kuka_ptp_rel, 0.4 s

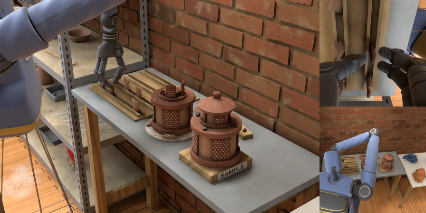R joints 114 0 -105 123 -64 16 8, 453 171 82, -7 -2 -100, -91 -41 7, 19, tips 0 -22 177, 15 20 178, -15 20 178. Torso joints 605. Base. Camera 331 -1576 826, 17 88 -45, 98 -20 -3

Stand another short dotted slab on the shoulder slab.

PTP_REL {A1 -0.92, A2 -0.62, A3 -1.47, A4 -0.08, A5 0.76, A6 -1.81, A7 0.70}
GRIP(19.4)
